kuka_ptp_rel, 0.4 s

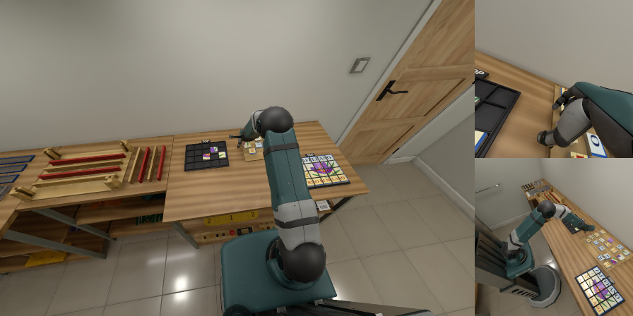R joints -2 54 89 -4 22, 735 49 52, 10 23 -97, 96 -27 4, 34, tips 15 13 124, 15 81 125, 6 44 74. Torso joints 650. Base. Head -8 51. Camera 15 162 796, 62 -9 -78, -14 -99 0

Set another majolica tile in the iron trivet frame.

PTP_REL {A1 8.73, A2 5.99, A3 -14.12, A4 10.72, A5 -11.63}
GRIP(34.6)
